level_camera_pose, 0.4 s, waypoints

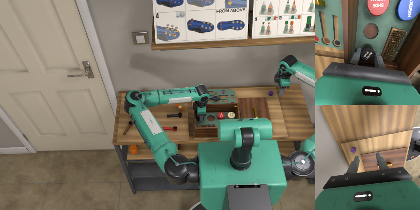R 555 1481 1163, 0 100 0, -3 0 -100, 53. L 110 1574 1075, 0 100 0, -2 0 -100, 41. Base. Camera 1637, -7 80 59, 100 9 0
R639870541500600500497500400053 L528894519500600500498500400041 B500500500

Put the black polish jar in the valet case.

L528895519500600500498500400031
